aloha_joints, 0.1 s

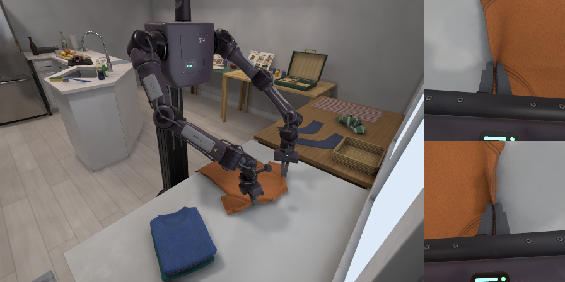R joints 38 9 -37 45 -46 -44 5, 597 -82 26, 20 19 -96, 91 -40 11, 2. L joints 49 25 -68 48 -51 -18 28, 594 177 26, 20 -19 -96, -91 -41 -10, 3. Torso joints 865. Base. Camera 901 -661 691, -60 62 -51, 71 71 2
[0.862, 0.430, -1.185, 0.832, -0.895, -0.307, 0.483, 0.03, 0.659, 0.155, -0.650, 0.780, -0.799, -0.765, 0.080, 0.02, 0.865, 0.000, 0.000, 0.000]

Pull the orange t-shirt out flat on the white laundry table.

[0.862, 0.431, -1.184, 0.834, -0.895, -0.308, 0.483, 0.05, 0.657, 0.157, -0.649, 0.788, -0.803, -0.768, 0.084, 0.00, 0.865, 0.000, 0.000, 0.000]
